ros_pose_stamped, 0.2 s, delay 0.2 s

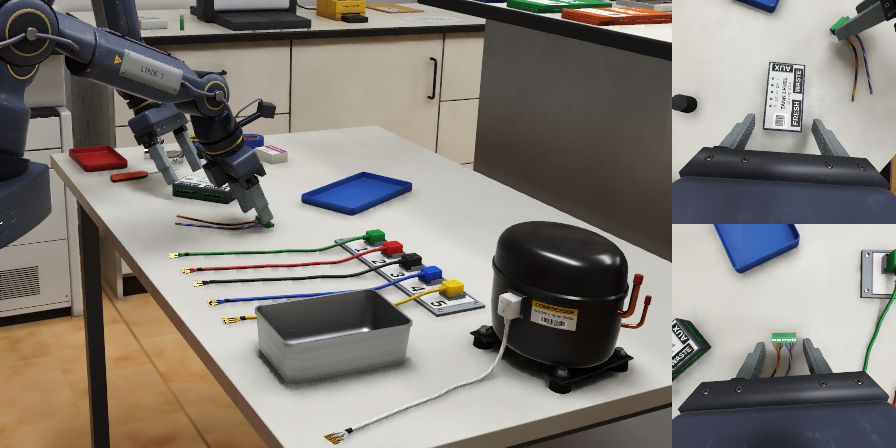R 362 451 29, 23 37 -90, 86 -52 0, 54. L 162 541 42, 50 5 -87, 9 -100 0, 82. Camera 1101 -856 535, -39 86 -33, 91 42 3
right_pose: {position: {x: 0.3618, y: 0.4510, z: 0.0288}, orientation: {x: -0.849, y: -0.480, z: -0.194, w: 0.108}}
right_gripper: {position: 0.0536}
left_pose: {position: {x: 0.1617, y: 0.5413, z: 0.0420}, orientation: {x: -0.965, y: -0.044, z: -0.258, w: 0.012}}
left_gripper: {position: 0.0820}

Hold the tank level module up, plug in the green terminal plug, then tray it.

right_pose: {position: {x: 0.3626, y: 0.4549, z: 0.0155}, orientation: {x: -0.855, y: -0.467, z: -0.197, w: 0.106}}
left_pose: {position: {x: 0.1624, y: 0.5426, z: 0.0198}, orientation: {x: -0.965, y: -0.044, z: -0.259, w: 0.012}}
